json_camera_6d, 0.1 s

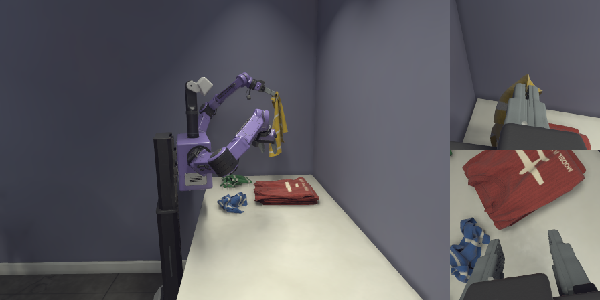R 219 1 1470, 29 68 67, 89 6 -44, 51. L 306 -359 1880, 92 40 6, -3 21 -98, 2. Base. Camera 1456, -3 -98 -21
{"right": {"position": [0.219, 0.001, 1.470], "rotation": [0.346, -0.726, 0.595, 0.894, 0.062, -0.444], "gripper": 0.051}, "left": {"position": [0.306, -0.359, 1.880], "rotation": [0.403, -0.894, -0.198, -0.026, 0.205, -0.978], "gripper": 0.002}, "base": [0.000, 0.000, 0.000]}

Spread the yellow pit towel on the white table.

{"right": {"position": [0.219, 0.001, 1.470], "rotation": [0.345, -0.726, 0.595, 0.894, 0.062, -0.444], "gripper": 0.051}, "left": {"position": [0.306, -0.359, 1.880], "rotation": [0.402, -0.894, -0.199, -0.026, 0.206, -0.978], "gripper": 0.000}, "base": [0.000, 0.000, 0.000]}
